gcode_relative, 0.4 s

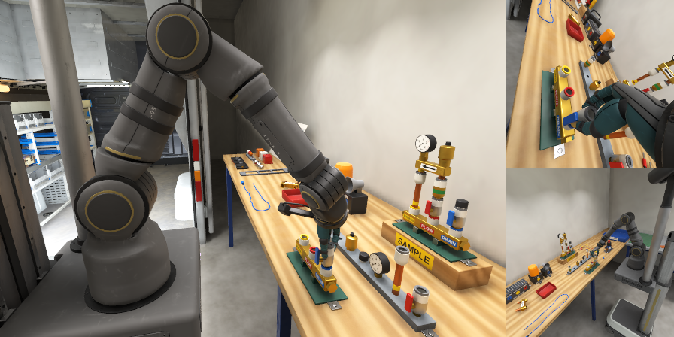R 461 37 113, 1 1 -100, 71 71 1, 22, tips 13 22 104, 21 56 105, 5 56 105. Base. Camera 195 -430 447, 19 94 -27, 98 -20 -1

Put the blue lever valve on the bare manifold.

G91 G1 X0.6 Y0.5 Z14.2 A0.0 B0.0 C0.0 S39.7
M100 (thumb) -0.2 -9.4 0.3
M100 (index) -0.5 11.5 0.4
M100 (middle) -0.1 9.5 0.4
